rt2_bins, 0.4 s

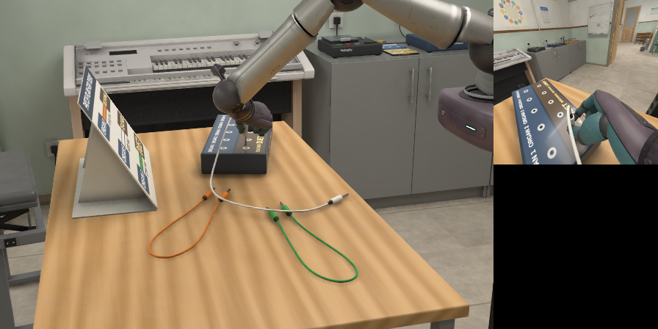R 535 -356 113, 15 -65 -74, -95 -31 8, 0, tips 17 37 124, 16 60 125, 7 45 62, -10 43 56, -22 42 51. Base. Camera 872 1288 615, -19 -92 -34, -98 21 -3

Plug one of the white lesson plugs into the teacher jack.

0 128 128 129 137 108 128 255 128 128 128 128 128 128 128 128 128 128 128 128 128 128 128 128 128 128
